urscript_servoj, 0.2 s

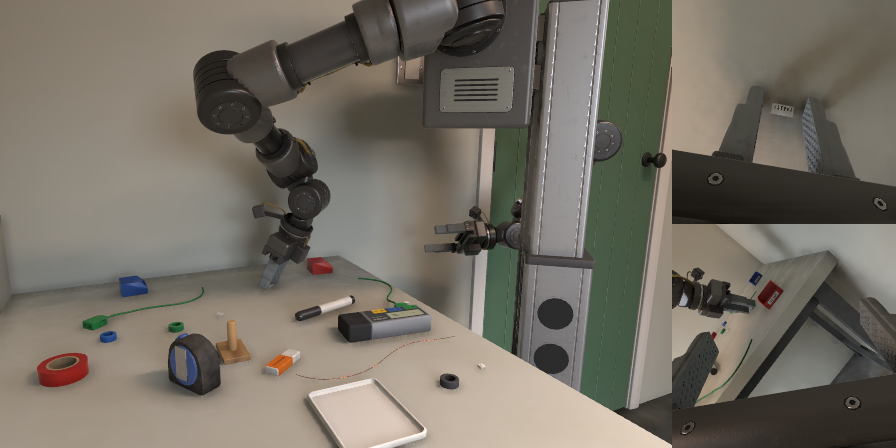R joints -60 10 -3 103 -16 45 -152, 137 -206 53, 93 37 -4, 27 -75 -60, 110. L joints 73 15 -124 107 -53 -55 -8, 456 120 15, 47 -5 -88, -9 -100 0, 31. Torso joints 835. Base. Camera 27 1042 342, 28 -94 -20, -96 -29 0
servoj([-1.0465, 0.1774, -0.0488, 1.8025, -0.2799, 0.7768, -2.6595]) # right
rq_move(0) # right
servoj([1.2692, 0.2586, -2.1599, 1.8749, -0.9198, -0.9581, -0.1464]) # left
rq_move(183) # left
set_torso([0.835])
set_base([0.000, 0.000, 0.0000])

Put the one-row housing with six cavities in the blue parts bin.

rq_move(230) # left
set_base([0.000, 0.000, -0.0001])
